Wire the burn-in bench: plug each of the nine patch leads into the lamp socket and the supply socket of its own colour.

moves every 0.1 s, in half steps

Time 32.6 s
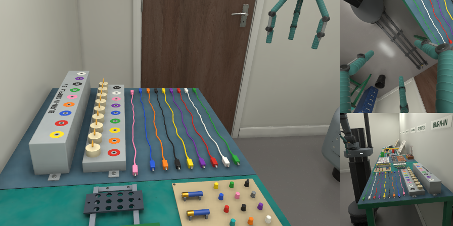C526 R595539459501600500401501485128e603450403

hold
B503500503
B512500512
B525500523
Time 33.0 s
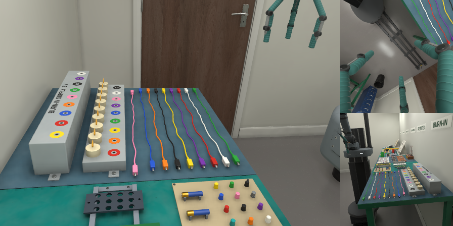C526 R592539461501600500402501482128e602450404

B537500534
B547499544
B555496552
B561494558
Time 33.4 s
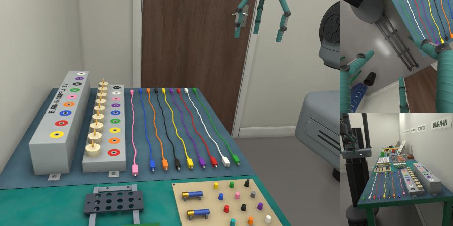C526 R570539477501600500405501469128e590450420

B564492561
B564488561
B561486559
B556485555
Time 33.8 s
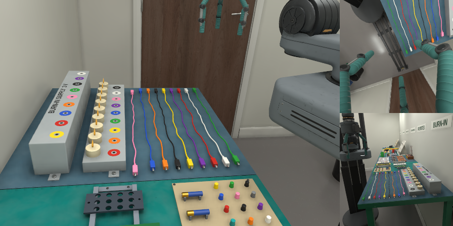C526 R543539494501600500412501452128e572450441

B549484549
B540485540
B529488530
B518492519
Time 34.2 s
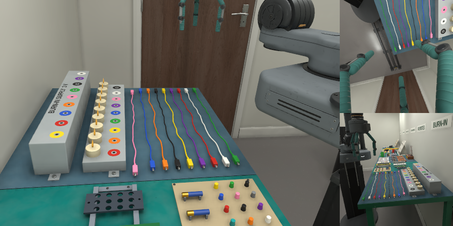C526 R528540502501600500418501443128e560450454

B507496508
hold
hold
hold
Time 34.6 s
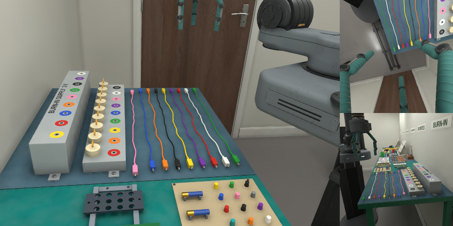C526 R527539502501600500418501442128e559450455

hold
hold
hold
hold
hold
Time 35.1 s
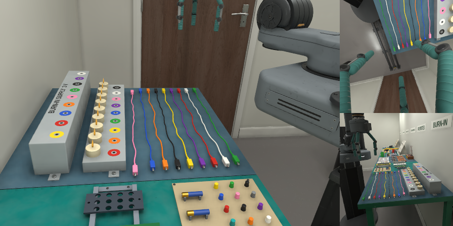C526 R527539502501600500418501442128e559450455

R486504463493494501460
R472510424486488501460
R461514398481484501460
R458516387476480503460
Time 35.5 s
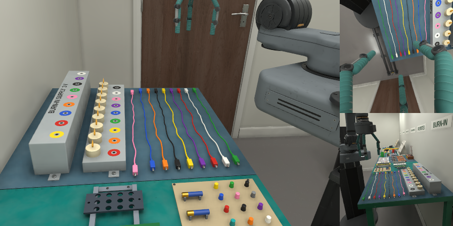C526 R523541492500600494422496438121e558449452

R457518385470478505460
R459520385468476506460
R459524385466474509460
R457526385464474513460
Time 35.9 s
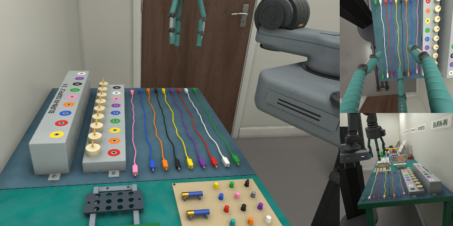C526 R513546464499595470436477427081e552450450

R456528386463474514460
R457530389463474514460
R459536388462474516460
R459540390462476521468
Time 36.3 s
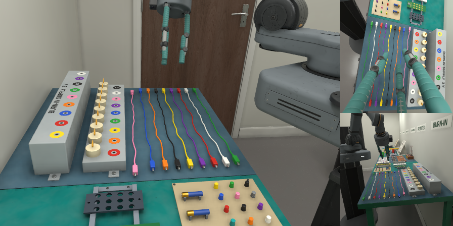C526 R504553440499584445454451426045e542455452

R461544394464478522500
R462550396466480523500
R463556399467482523500
R463564403467484523500
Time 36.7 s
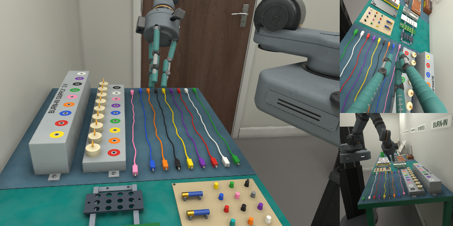C526 R496563417498566425475427436022e527466455

R468572411470486523500
R470580419474490520500
R477586432479492518500
R482588448482494517500
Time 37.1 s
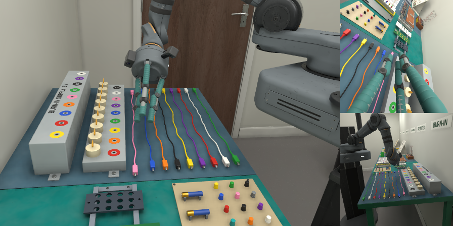C526 R490579399498549413491413451022e509488455

R490578468486498513500
R495562484493500510500
R498536495
R499514497
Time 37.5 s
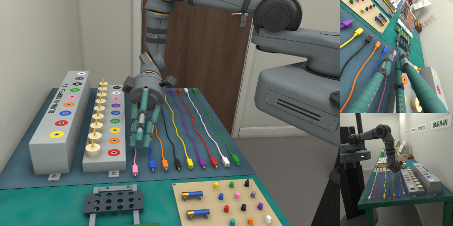C526 R488592394496542409498409458022e503504455

hold
hold
R499504477
R498508452502498501500
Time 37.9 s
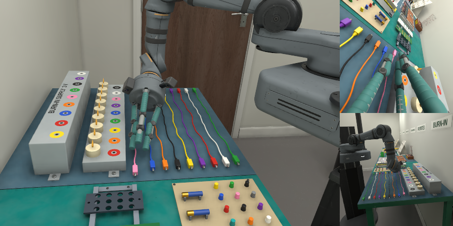C526 R488593392496542409498409458022e503504454

R499516445
R498520461
R498522478
R499522488
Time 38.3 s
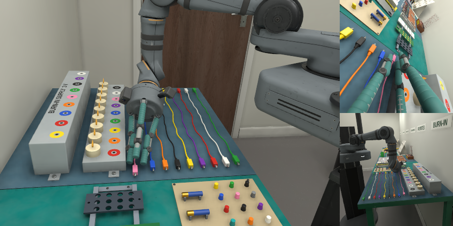C526 R488597384497543410499410457022e499507447

R501516494
hold
hold
hold
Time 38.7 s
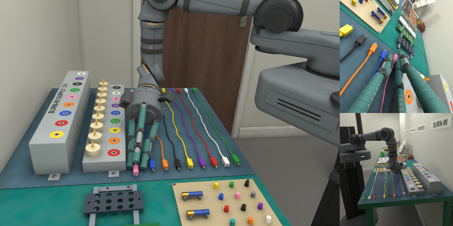C526 R488599383497543410499410457022e499508446

R498502499500500500478
R496504500
hold
hold
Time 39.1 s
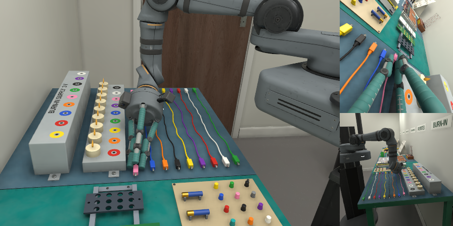C526 R488599383497543410499410457015e499509446

hold
hold
hold
hold
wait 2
